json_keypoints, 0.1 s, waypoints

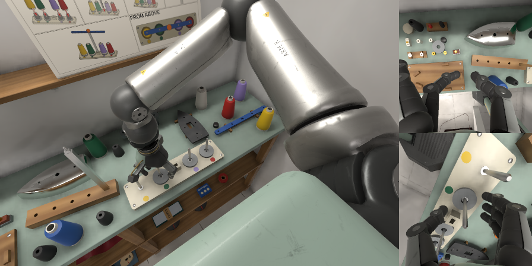R 426 -75 62, 3 -2 -100, 80 60 1, 67, tips 0 -45 145, 23 39 147, 0 40 146, -23 38 147. L 490 360 213, 30 -4 -95, -14 -99 0, 20, tips 0 19 145, 23 -102 129, 0 -18 147, -23 -102 129. Base. Camera 119 -39 610, 53 -34 -78, -54 -84 0
{"right": {"points": [422.6, -72.7, 181.6, 390.9, -101.4, 61.2, 460.8, -49.0, 62.0], "thumb": [0.0, -44.6, 144.9], "index": [23.0, 39.4, 146.7], "middle": [0.0, 40.5, 146.3], "ring": [-23.0, 37.9, 146.8]}, "left": {"points": [454.3, 364.5, 327.7, 487.3, 340.0, 213.2, 492.8, 379.2, 213.3], "thumb": [0.0, 19.4, 145.2], "index": [23.0, -102.2, 129.3], "middle": [0.0, -17.8, 146.6], "ring": [-23.0, -102.1, 129.3]}, "base": [0.0, 0.0, 0.000]}

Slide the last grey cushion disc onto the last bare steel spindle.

{"right": {"points": [448.3, -124.2, 243.2, 417.7, -152.0, 123.0, 485.1, -101.6, 123.6], "thumb": [0.0, -42.1, 144.9], "index": [23.0, 41.0, 146.7], "middle": [0.0, 40.4, 146.3], "ring": [-23.0, 39.5, 146.9]}, "left": {"points": [454.1, 363.5, 327.7, 487.1, 339.1, 213.2, 492.4, 378.6, 213.3], "thumb": [0.0, 19.3, 145.3], "index": [23.0, -101.8, 130.0], "middle": [0.0, -18.2, 146.4], "ring": [-23.0, -101.6, 129.9]}, "base": [-0.3, -0.6, 0.000]}
